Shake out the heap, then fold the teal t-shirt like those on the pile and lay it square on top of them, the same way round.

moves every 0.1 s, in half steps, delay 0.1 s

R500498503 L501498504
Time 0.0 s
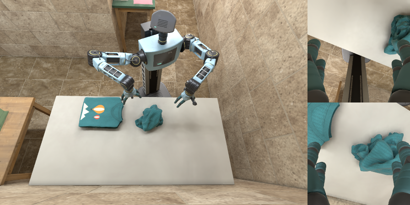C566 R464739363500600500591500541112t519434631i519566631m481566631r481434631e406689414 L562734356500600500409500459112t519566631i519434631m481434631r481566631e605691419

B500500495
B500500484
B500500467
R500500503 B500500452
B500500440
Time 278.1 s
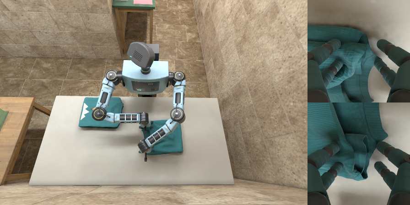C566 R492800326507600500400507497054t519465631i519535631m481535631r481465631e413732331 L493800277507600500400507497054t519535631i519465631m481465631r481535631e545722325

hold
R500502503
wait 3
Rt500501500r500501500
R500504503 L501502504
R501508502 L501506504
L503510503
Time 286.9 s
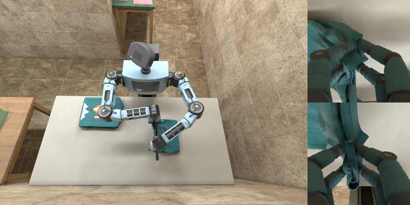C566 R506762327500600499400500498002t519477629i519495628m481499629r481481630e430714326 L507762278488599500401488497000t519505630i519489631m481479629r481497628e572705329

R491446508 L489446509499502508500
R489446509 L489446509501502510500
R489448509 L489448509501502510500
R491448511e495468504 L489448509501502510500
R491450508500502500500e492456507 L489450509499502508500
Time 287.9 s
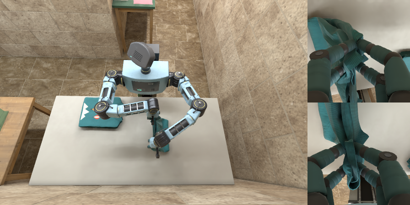C566 R503746329500600500400500499002t518477629i519495628m481499629r481481630e428704328 L504746280479598500402479499000t519505630i519489631m481479629r481497628e573700331

hold
hold
hold
R498494501 L500494503e492494497
R500484503e500486500 L500484503e492482497
R498468504e500472500 L498468504e492466497
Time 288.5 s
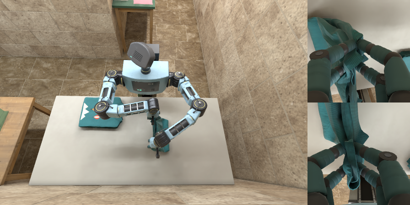C566 R503745329500600500400500499002t518477629i519495628m481499629r481481630e428703328 L504745280479598500402479499000t519505630i519489631m481479629r481497628e573699331

R498454504e500458500 L498454504e492456497
R498440504e500448500 L498438504e490448498
R500436503e500446500 L500436503e490448498
R500442503e500448500 L500442503e492450497
R500444503e500448500 L500444503e492450497
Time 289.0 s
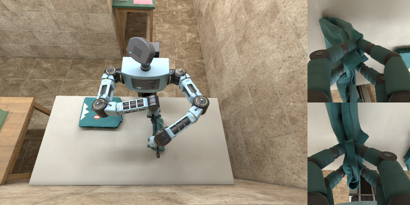C566 R503734329500600500400500499002t518477629i519495628m481499629r481481630e428692328 L504734280479598500402479499000t519505630i519489631m481479629r481497628e573689331

R500448503e500450500 L500448503e492452497
R500450503e500454500 L500450503e492454497
R500452503e500456500 L498452504e493458495
R500450503e499454498 L498450504e493456495
R500446503e499450498 L500446503e493450495
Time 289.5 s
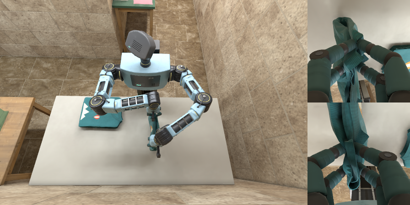C566 R503723329500600500400500499002t518477629i519495628m481499629r481481630e428682328 L503723280479598500402479499000t519505630i519489631m481479629r481497628e573678331

R500444503e499448498 L500446503e493446495
R498442504e500444500 L501442504e492444497
R498446504e500448500 L501446504e492450497
R498450504e500452500 L500448503e492454497
R500458503e499458498 L500458503e493458495
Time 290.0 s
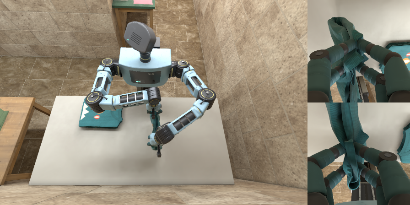C566 R503712329500600500400500499002t518477629i519495628m481499629r481481630e428671328 L504712280479598500402479499000t519505630i519489631m481479629r481497628e573667331

R498468501e499466498 L500470503e493464495
Le492478494
hold
hold
L500498503
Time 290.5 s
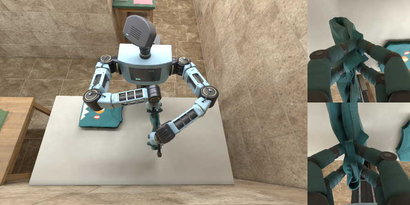C566 R503708329500600500400500499002t518477629i519495628m481499629r481481630e428666328 L504708280479598500402479499000t519505630i519489631m481479629r481497628e573662331

hold
hold
hold
hold
hold
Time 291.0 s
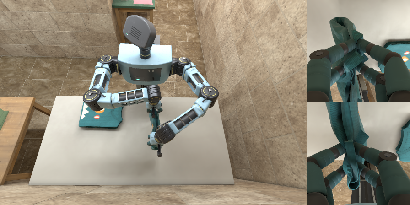C566 R503708329500600500400500499002t518477629i519495628m481499629r481481630e428666328 L504708280479598500402479499000t519505630i519489631m481479629r481497628e573662331

hold
hold
hold
hold
hold
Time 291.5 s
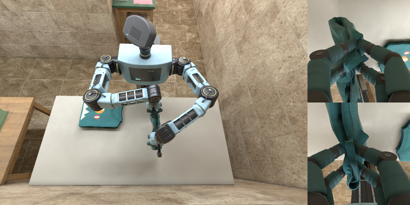C566 R503708329500600500400500499002t518477629i519495628m481499629r481481630e428666328 L504708280479598500402479499000t519505630i519489631m481479629r481497628e573662331

hold
hold
hold
hold
hold
hold
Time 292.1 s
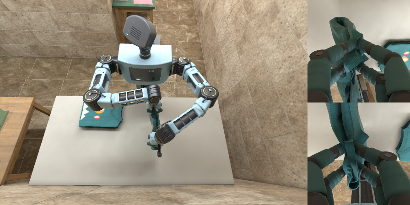C566 R503708329500600500400500499002t518477629i519495628m481499629r481481630e428666328 L504708280479598500402479499000t519505630i519489631m481479629r481497628e573662331

B498496500
B495489500
R497500505 B491480500
B487471500
B483464499
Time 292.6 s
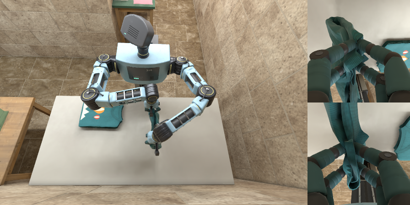C566 R497708332500600500400500499002t518477629i519495628m481499629r481481630e421666331 L497708284479598500402479499000t519505630i519489631m481479629r481497628e565662335

L493498504 B479457499
B476451500
B474446500
B473442500
B471439500
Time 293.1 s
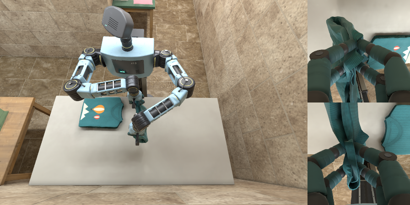C566 R470708345500600500400500499002t518477629i519495628m481499629r481481630e394666344 L470708297479598500402479499000t519505630i519489631m481479629r481497628e538662347

B470437500
B469436499
B469435499
B470436500
B471439500
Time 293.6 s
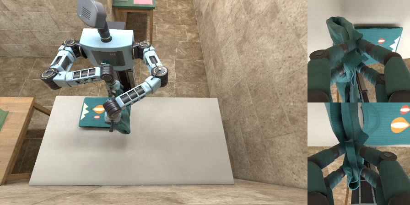C566 R436708362500600500400500499002t518477629i519495628m481499629r481481630e360666361 L436708314479598500402479499000t519505630i519489631m481479629r481497628e505662364

B473443500
B475447500
B477452500
B480459500
B484466499
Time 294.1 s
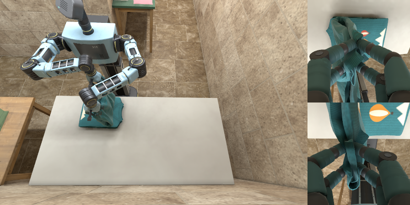C566 R408708375500600500400500499002t518477629i519495628m481499629r481481630e334666375 L408708327479598500402479499000t519505630i519489631m481479629r481497628e478662377

B487473499
B491481500
B495490501
hold
hold
